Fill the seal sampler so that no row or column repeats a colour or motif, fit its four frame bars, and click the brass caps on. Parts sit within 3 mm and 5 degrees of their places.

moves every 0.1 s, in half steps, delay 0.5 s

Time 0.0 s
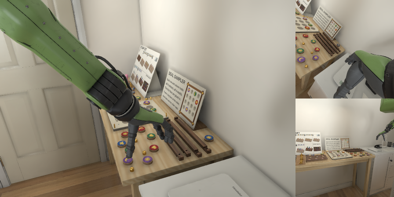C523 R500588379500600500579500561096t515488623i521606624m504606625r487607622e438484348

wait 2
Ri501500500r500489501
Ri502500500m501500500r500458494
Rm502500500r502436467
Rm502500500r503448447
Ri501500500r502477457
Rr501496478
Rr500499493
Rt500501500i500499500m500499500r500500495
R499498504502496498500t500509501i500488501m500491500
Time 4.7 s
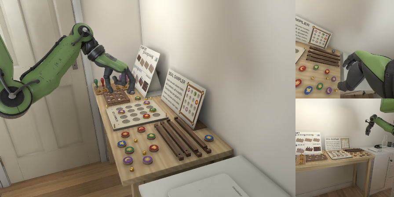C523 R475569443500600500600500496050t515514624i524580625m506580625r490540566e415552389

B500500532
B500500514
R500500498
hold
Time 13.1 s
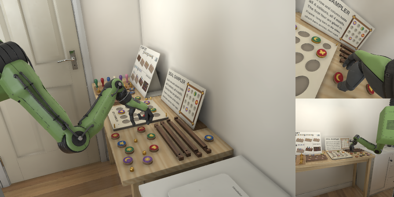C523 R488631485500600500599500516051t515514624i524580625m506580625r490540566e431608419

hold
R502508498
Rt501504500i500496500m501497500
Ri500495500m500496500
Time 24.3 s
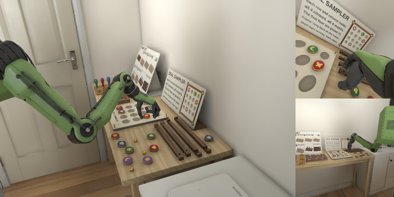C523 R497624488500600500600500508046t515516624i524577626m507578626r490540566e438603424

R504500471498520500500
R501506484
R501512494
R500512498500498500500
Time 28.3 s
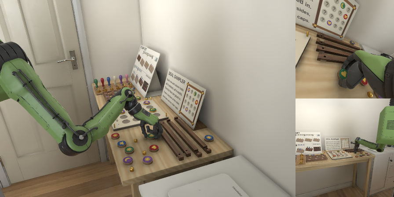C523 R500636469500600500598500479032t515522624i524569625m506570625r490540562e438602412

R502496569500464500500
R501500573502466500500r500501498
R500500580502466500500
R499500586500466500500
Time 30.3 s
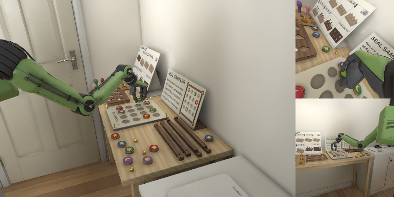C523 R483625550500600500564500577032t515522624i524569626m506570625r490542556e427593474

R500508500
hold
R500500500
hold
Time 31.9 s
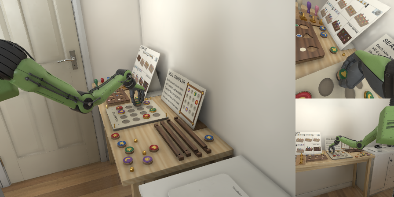C523 R480633554500600500561500579032t515522624i524569626m506570625r490542556e426593474

hold
Rt500508499i499496499m500496499r500501500
Rt500499500i500499500m500499500r500499500
Rt500499500i500502500m500502500r500499500
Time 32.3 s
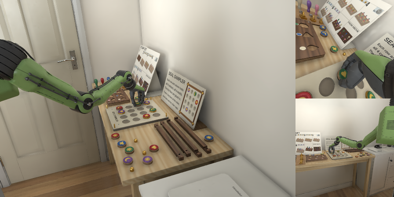C523 R480634554500600500561500579032t515522624i524569625m506570625r490542556e426593474

Rt500498500i500503500m500503500r500499500
Rt500497500i500504500m500504500r500501500
Rt500495500i500507500m500506500r500500502
Rr500499505
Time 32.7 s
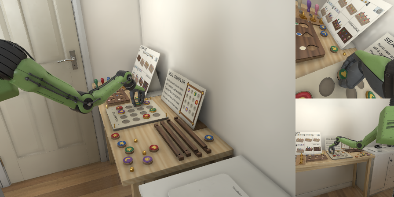C523 R480634554500600500561500579033t515521624i524569626m506570625r490543556e426593474

Rt500498500m500503500r500500506
Ri499501500r500499506
Rr500499505
R498488500r500499504
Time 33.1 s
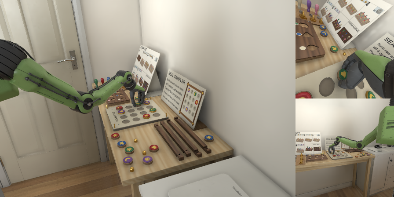C523 R480634554500600500561500579040t515518625i524573626m506574625r490542556e426593474

R498468498
R496456489
R490458471500502500500t500501500
R486476460498504500500
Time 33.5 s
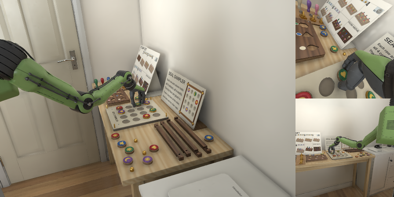C523 R480634554500600500561500579047t515515625i524578626m506577625r490541563e426593474

R483498458498504500500
R488508470500504500500
R495504487
R499500496
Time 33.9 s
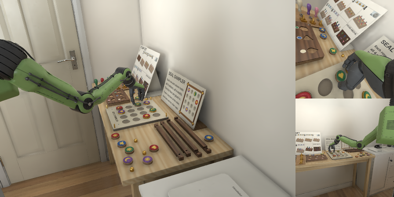C523 R480627552500600500562500579047t515516625i524578626m506577625r490540566e425595472

hold
hold
hold
B501500501
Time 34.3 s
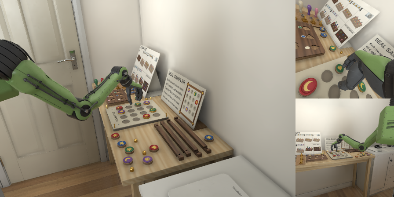C523 R477626545500600500564499577046t515516625i523578626m506577625r490540566e423599467

B509500506
B524500514
B539501522
R504508509 B548501529
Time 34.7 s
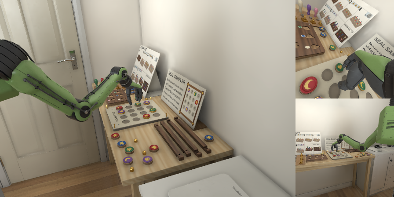C523 R477626545500600500564500577046t515516625i523578626m506577625r490540566e423600467

R502506508 B550501529
B546501526
R497496496500500500500 B534501520
B518500511
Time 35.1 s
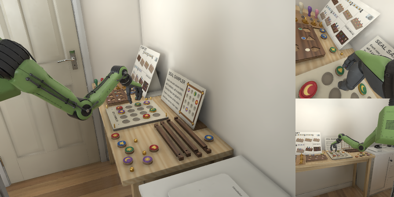C523 R477625553501600501562499579046t515516625i523578626m506577625r490540566e427600478

R499496494
hold
hold
hold
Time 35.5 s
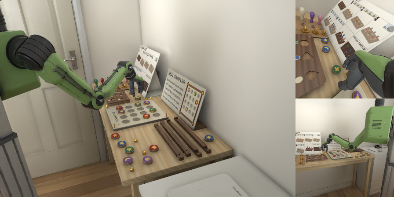C523 R479626583500600500555500584046t515516625i523578626m506577625r490540566e434599501

hold
hold
hold
R500514500t500499500
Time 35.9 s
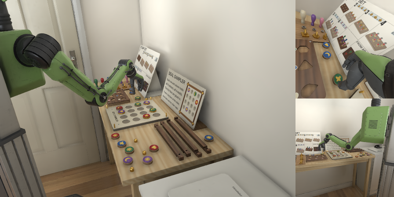C523 R478626585500600500554500584046t515516625i523578626m506577625r490540566e435599502

R502532502
R502542500
R502540498
R500534498
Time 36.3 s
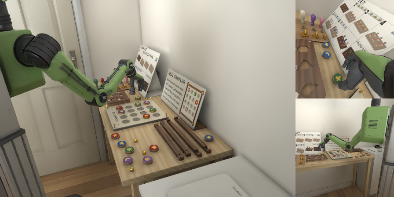C523 R479626586500600500554500584046t515516625i523578626m506577625r490540566e435599502

R500528500
R500516500
R500504500
hold
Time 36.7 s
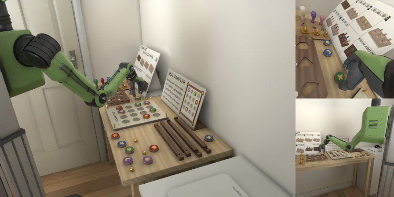C523 R479633586500600500554500584047t515516625i523578626m506577625r490540566e434601501

hold
Rt501505500i500495500m500495500
hold
Rt500505500i500495500m500495500
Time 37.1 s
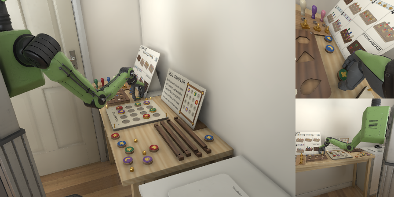C523 R479637586500600500554500584047t514515625i523578626m506577625r490540566e434601500

Rt500505500i500494500m500495500
Rt500505500i500494500m500495500
Rt500505500i500494500m500495500
Rt500501500i500498500m500499500
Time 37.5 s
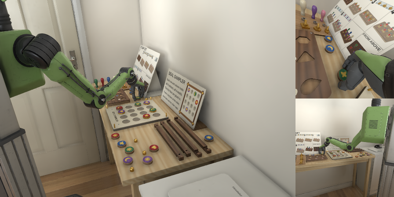C523 R479637586500600500554500584043t515517625i523576626m506575625r490540566e434601500

Rt500507499i500497499m500497499r500500499
Rt501513497i499495498m500495498r500500497
Rt501517496i499493498m500493497
R500492500r500500497
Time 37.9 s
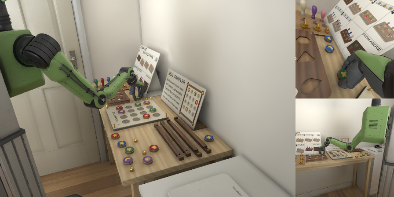C523 R479637586500600500554500584035t515520625i524570626m506570626r490540566e434601500

R500474500i499492499m500492498r500500497
R498452492500502500500
R497440474500504500500i499491498r500500497
R492448451500508500500
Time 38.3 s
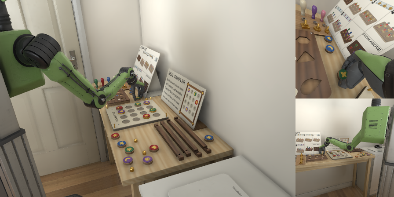C523 R479637585500600500554500584033t515521625i524569625m506570625r490540564e434601500

R489468429500512500500m500492497r500501497
R487486415500514500500
R485496409500516500500
R485500407498516500500i499493498r500501498
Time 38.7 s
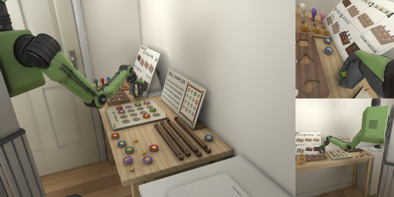C523 R479630584500600500555500584033t515522624i524569626m506570626r490540561e434601500

R485500407498518500500
R485502409498520500500
R486502413498518500500
R488502423498518500500
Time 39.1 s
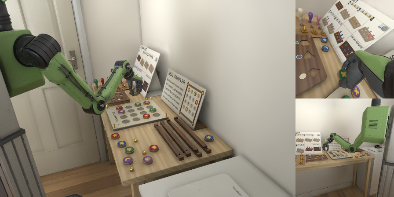C523 R476624568500600501562499578033t515521624i524569626m506569625r490541558e433609486

R491502438498514500500
R494506460500508500500
R497516484
R499522496
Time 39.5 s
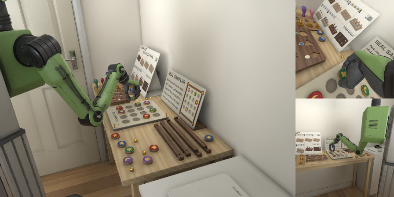C523 R473624548500600500572500569033t515521624i524569625m506569625r490542556e433613469

R500520500
R500512502498498500500
R500506502
R500502500
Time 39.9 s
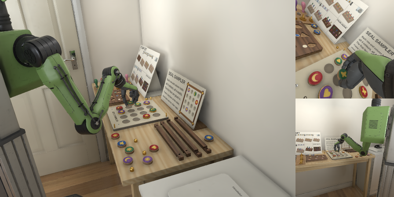C523 R472625536500600501578499563033t515521624i524569625m506569625r490542556e433614459

hold
R500500500
hold
hold
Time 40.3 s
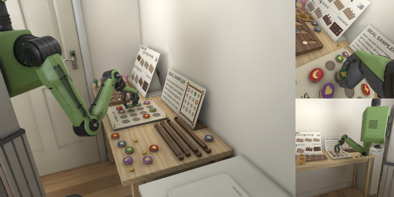C523 R472629536500600500577500564033t515521624i524569625m506569625r490542556e432615459

R500508500
R502514500
R502516500
R500516500502498500500
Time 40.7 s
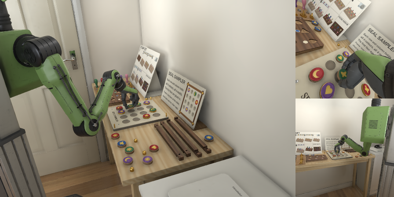C523 R472629536500600500577500564033t515521624i524569625m506569625r490542556e432615458

R498514500
R500510500
hold
R500502500
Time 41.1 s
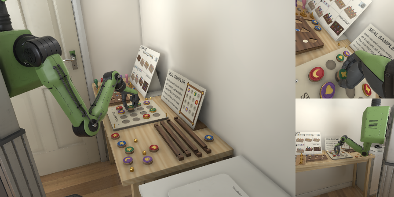C523 R472631536500600500577500564033t515521624i524569625m506569625r490542556e431615458

hold
hold
hold
hold
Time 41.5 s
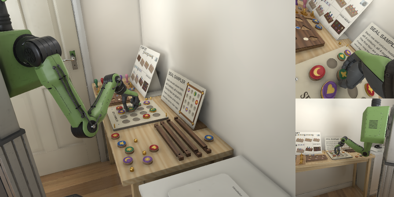C523 R472634536500600501576500564033t515521624i524569625m506569625r490542556e431615456

hold
hold
R500500498
hold
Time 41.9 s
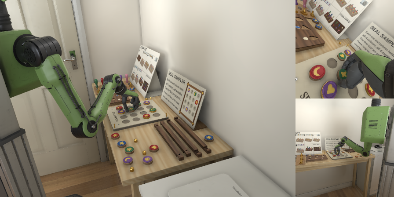C523 R472634536500600501576500564033t515521624i524569625m506569625r490542556e431615456

R500500500
hold
Rt501512498i499494499m500494498r500501500
Rt500504500i500498500m500498500
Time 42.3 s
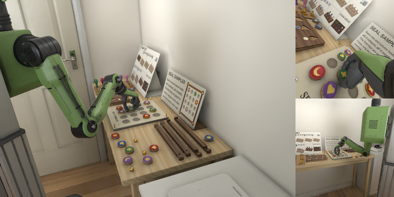C523 R472634536500600501576500564033t515521624i524569625m506569625r490542556e430615456

Rt500499500i500501500m500501500r500499500
Rt500498500i500502500m500502500r500499500
Rt500497500i500504500m500503500
Rt500496500i500504500m500504500
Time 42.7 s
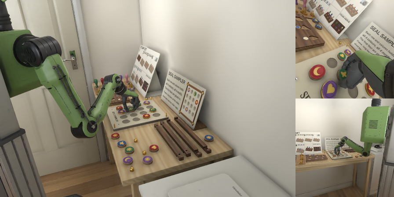C523 R472634536500600501576500564033t515521624i524569625m506569625r490542556e431615456

Ri500506500m500506500r500499504
Rt500498500r500499506
Rr500500507
Rt500501500r500499506
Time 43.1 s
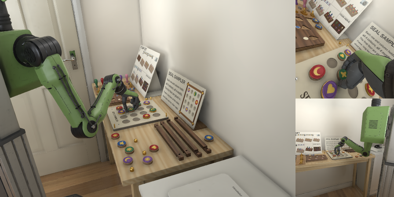C523 R472634536500600501576500564037t515519625i524571626m506571626r490542556e430615456

R500496500
R500480502r500499503
R500460510
R498456539500492500500
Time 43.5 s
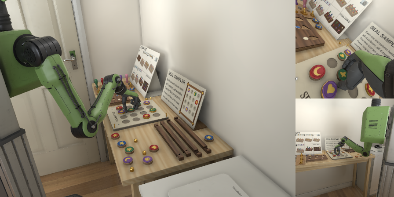C523 R472634536500600501576500564046t515516625i524577626m506577626r490541560e430615456

R496464570498482500500
R496478591498476500500
R494492599500474500500
R494498601502474500500
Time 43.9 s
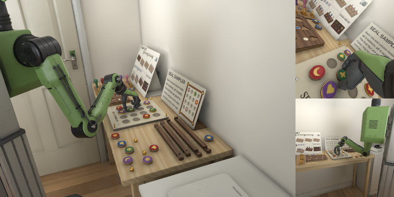C523 R472631537500600501577499564046t515516625i524577626m506577626r490540566e432615459

R495498603502476500500
R495500603502478500500
R495500603500480500500
R493500604500480500500
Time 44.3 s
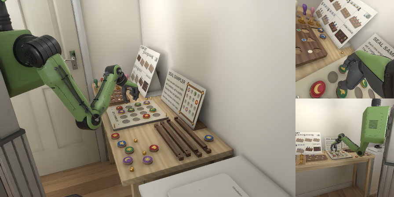C523 R471624552500600500567500574046t515516625i524577626m506577626r490540566e430612478

R492500602502482500500
R495500595502484500500
R496500591502486500500
R496500582502490500500
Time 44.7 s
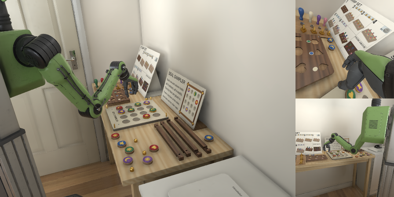C523 R470624575500600500553500585046t515517625i524577626m506577626r490540566e429605496

R496500570502492500500
R497500554502494500500
R497502537502496500500
R500508518
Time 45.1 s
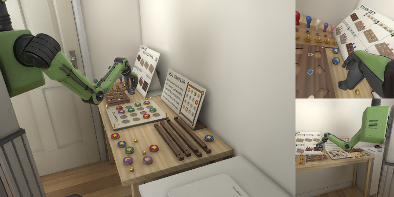C523 R468624596500600499541501591046t515517625i524577626m506577626r490540566e430593512

R501514504
R500514500
R500510500
R500506500
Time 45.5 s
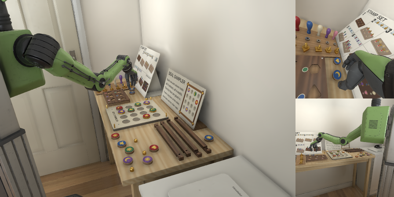C523 R467624610500600499535501594046t515517625i524577626m506577626r490540566e432583521

hold
hold
hold
R500524500t500498500i500502500m500502500
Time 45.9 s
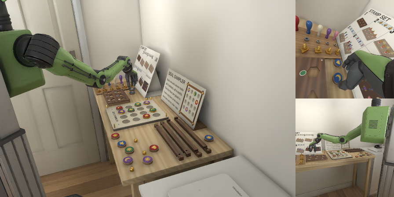C523 R467627612500600500535500594046t515517625i524577626m506577626r490540566e432582521

R500546500
R502550500500502500500
R502540500
R500524500
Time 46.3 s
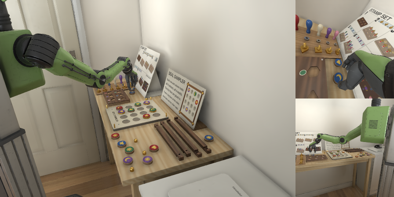C523 R467627612500600500535500594046t515517625i524577626m506577626r490540566e432582521

hold
Rm500501500
hold
Rt500505500i500496500m500496500
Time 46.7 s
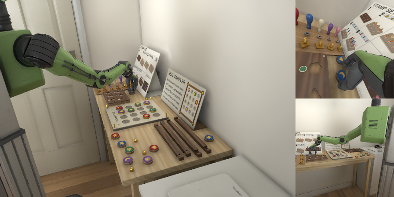C523 R468636612500600500536500593049t515515625i524579626m506579626r490540566e433582521

Ri500495500m500495500
Ri500494500
Rt500505500i500494500m500495500
Rt500505500i500494500m500495500
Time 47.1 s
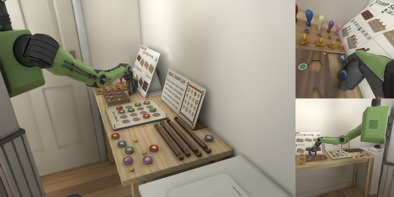C523 R468637612500600500536500593049t515515625i524579626m506579625r490540566e433582521

Rt500505500i500494500m500495500
Rt500506500i500494500m500495500
Rt500502500i500496500m500495500
Rt500504499m500499499
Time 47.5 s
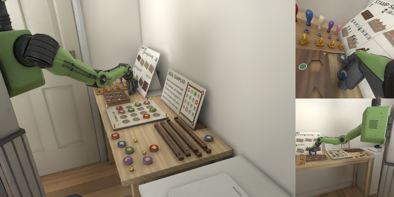C523 R468637612500600500536500593042t515517625i524574626m506574625r490540566e433582521

Rt501510498i499496499m500498499r500500499
Rt501516497i499494498m500496498r500500497
Rt502518497i499492498m500493498
R500500498r500500497
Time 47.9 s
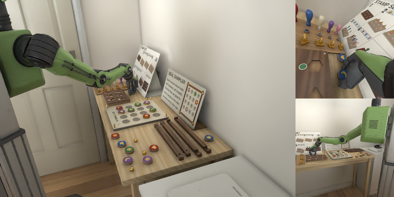C523 R468637612500600500536500593035t515519625i524568626m506569626r490540566e433582521

R500482498i498491498r500500497
R501460496i498490497
R503446485m500492497r500500497
R506446468500504500500
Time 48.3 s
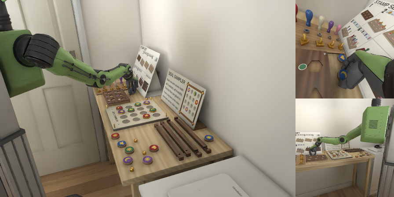C523 R468637612500600500536500593033t514520625i524568626m506569625r490540564e433582521

R512460449500508500500t502516496i499491498r500501497
R517478433500512500500
R520492416498516500500
R524498405498520500500m499493498r500501498
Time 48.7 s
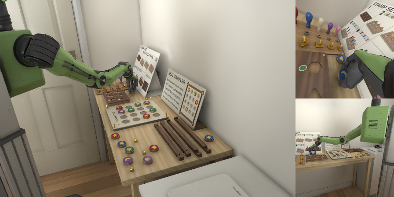C523 R468632611500600500536500593032t515521625i524568626m506569625r490540561e432584520

R523502401500522502500
R524502399500524500500
R526502397498526500500r500502499
R526502397498528500500
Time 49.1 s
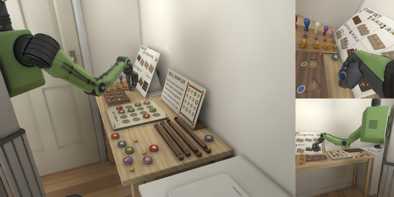C523 R471624599500600501542499591032t515521625i524568626m507568625r490541558e432595510

R524502399498530500500
R524500399498532500500
R525500401498534500500
R524502409500532500500
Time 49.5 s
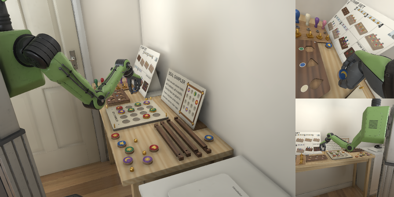C523 R476624577500600501557499582032t515521624i524568626m506568625r490542556e433605493

R520502427500528500500
R513502446498520500500
R509512472498510500500
R504522491
